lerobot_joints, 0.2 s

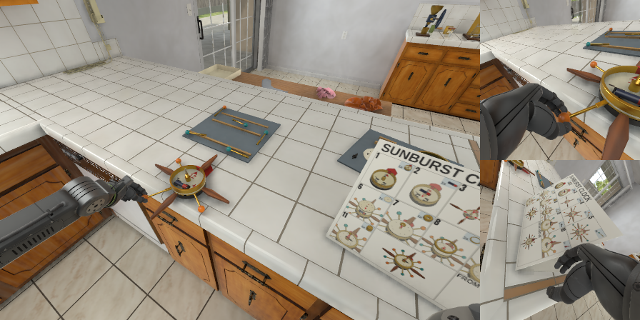R joints 31 139 -121 85 28 64 51, -19 -640 158, 0 0 -100, 100 0 0, 32, tips 13 17 104, 20 61 105, 5 62 106, -8 34 55, -18 32 50. L joints 62 50 -78 95 49 -47 82, 599 182 32, 6 -48 -88, -95 -30 10, 15, tips 13 -24 105, 20 -52 105, 5 -53 105, -8 -33 50, -17 -32 46. Torso joints 796. Base. Head -14 42. Camera 133 -22 553, 72 -18 -67, -25 -97 0
{"right_j1.pos": 30.6, "right_j2.pos": 139.1, "right_j3.pos": -120.7, "right_j4.pos": 85.3, "right_j5.pos": 28.5, "right_j6.pos": 64.0, "right_j7.pos": 51.5, "right_grip.pos": 39, "right_thumb_x.pos": 12.9, "right_thumb_y.pos": 17.1, "right_thumb_z.pos": 104.0, "right_index_x.pos": 20.3, "right_index_y.pos": 61.1, "right_index_z.pos": 104.8, "right_middle_x.pos": 4.8, "right_middle_y.pos": 61.8, "right_middle_z.pos": 105.6, "right_ring_x.pos": -7.9, "right_ring_y.pos": 33.7, "right_ring_z.pos": 55.5, "right_little_x.pos": -17.9, "right_little_y.pos": 32.5, "right_little_z.pos": 49.7, "left_j1.pos": 62.1, "left_j2.pos": 50.2, "left_j3.pos": -77.6, "left_j4.pos": 94.7, "left_j5.pos": 49.1, "left_j6.pos": -46.7, "left_j7.pos": 82.4, "left_grip.pos": 19, "left_thumb_x.pos": 12.8, "left_thumb_y.pos": -24.1, "left_thumb_z.pos": 104.5, "left_index_x.pos": 19.9, "left_index_y.pos": -51.5, "left_index_z.pos": 105.2, "left_middle_x.pos": 5.4, "left_middle_y.pos": -52.6, "left_middle_z.pos": 104.9, "left_ring_x.pos": -7.8, "left_ring_y.pos": -33.3, "left_ring_z.pos": 49.7, "left_little_x.pos": -17.0, "left_little_y.pos": -31.9, "left_little_z.pos": 45.7, "t1.pos": 796.2, "forward.pos": 0.0, "left.pos": 0.0, "turn_left.pos": 0.0, "pan.pos": -14.3, "tilt.pos": 41.9}

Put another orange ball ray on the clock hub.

{"right_j1.pos": 30.6, "right_j2.pos": 139.1, "right_j3.pos": -120.7, "right_j4.pos": 85.3, "right_j5.pos": 28.5, "right_j6.pos": 64.0, "right_j7.pos": 51.5, "right_grip.pos": 40, "right_thumb_x.pos": 13.0, "right_thumb_y.pos": 17.1, "right_thumb_z.pos": 104.0, "right_index_x.pos": 20.3, "right_index_y.pos": 61.1, "right_index_z.pos": 104.8, "right_middle_x.pos": 4.7, "right_middle_y.pos": 61.9, "right_middle_z.pos": 105.6, "right_ring_x.pos": -7.9, "right_ring_y.pos": 33.7, "right_ring_z.pos": 55.6, "right_little_x.pos": -17.7, "right_little_y.pos": 32.5, "right_little_z.pos": 49.7, "left_j1.pos": 62.1, "left_j2.pos": 49.3, "left_j3.pos": -77.5, "left_j4.pos": 94.4, "left_j5.pos": 48.6, "left_j6.pos": -47.2, "left_j7.pos": 83.0, "left_grip.pos": 1, "left_thumb_x.pos": 13.7, "left_thumb_y.pos": -35.1, "left_thumb_z.pos": 101.4, "left_index_x.pos": 18.9, "left_index_y.pos": -46.8, "left_index_z.pos": 103.4, "left_middle_x.pos": 5.2, "left_middle_y.pos": -47.6, "left_middle_z.pos": 103.3, "left_ring_x.pos": -7.9, "left_ring_y.pos": -33.4, "left_ring_z.pos": 49.3, "left_little_x.pos": -16.5, "left_little_y.pos": -31.8, "left_little_z.pos": 45.9, "t1.pos": 796.2, "forward.pos": 0.0, "left.pos": -0.1, "turn_left.pos": 0.0, "pan.pos": -14.3, "tilt.pos": 41.9}
